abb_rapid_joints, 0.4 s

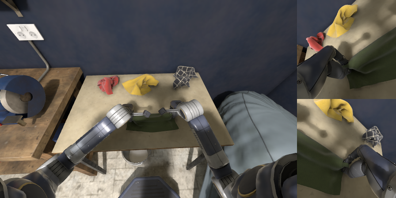R joints 52 19 -69 112 5 -84 23, 466 -161 827, -1 0 -100, 100 0 -1, 1, tips 14 35 125, 22 49 125, 8 53 127, -12 47 122, -28 49 109. L joints 37 34 -81 109 6 -88 52, 456 74 827, 0 0 -100, -100 0 0, 2, tips 13 -35 125, 21 -52 126, 5 -53 127, -13 -47 122, -28 -49 109. Torso joints 545. Base. Head -3 50. Camera 110 -4 1401, 64 -3 -77, -5 -100 0
T_ROB_R: MoveAbsJ [51.8,19.4,-68.9,112.0,5.4,-83.8,22.5], vmax, fine, tool0;
T_ROB_R: g_MoveTo 1.1;
T_ROB_R: Set_thumb [14.2,34.9,125.1];
T_ROB_R: Set_index [22.2,49.4,125.4];
T_ROB_R: Set_middle [8.3,52.5,126.8];
T_ROB_R: Set_ring [-12.3,47.1,122.0];
T_ROB_R: Set_little [-27.8,48.8,109.2];
T_ROB_L: MoveAbsJ [37.3,33.9,-81.2,109.1,6.2,-88.3,51.5], vmax, fine, tool0;
T_ROB_L: g_MoveTo 1.8;
T_ROB_L: Set_thumb [13.3,-35.4,124.9];
T_ROB_L: Set_index [20.6,-51.5,126.0];
T_ROB_L: Set_middle [5.0,-52.9,126.5];
T_ROB_L: Set_ring [-12.5,-47.0,122.0];
T_ROB_L: Set_little [-27.8,-48.8,109.0];
Set_torso [544.5];
Set_base [0.0,0.0,0.0];
Set_head [-3.1,49.9];

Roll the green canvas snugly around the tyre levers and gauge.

T_ROB_R: MoveAbsJ [50.6,20.8,-68.0,113.0,6.3,-85.7,23.4], vmax, fine, tool0;
T_ROB_R: g_MoveTo 0.0;
T_ROB_R: Set_thumb [19.4,72.7,106.4];
T_ROB_R: Set_index [18.4,30.1,116.2];
T_ROB_R: Set_middle [4.7,39.9,120.6];
T_ROB_R: Set_ring [-12.3,47.8,121.9];
T_ROB_R: Set_little [-27.7,49.3,109.2];
T_ROB_L: MoveAbsJ [35.9,35.1,-79.3,110.2,7.3,-90.3,51.5], vmax, fine, tool0;
T_ROB_L: g_MoveTo 0.0;
T_ROB_L: Set_thumb [19.3,-72.1,107.7];
T_ROB_L: Set_index [19.1,-29.8,116.0];
T_ROB_L: Set_middle [5.0,-40.3,120.0];
T_ROB_L: Set_ring [-12.5,-47.6,121.9];
T_ROB_L: Set_little [-27.5,-49.1,108.7];
Set_base [0.2,0.0,0.0];
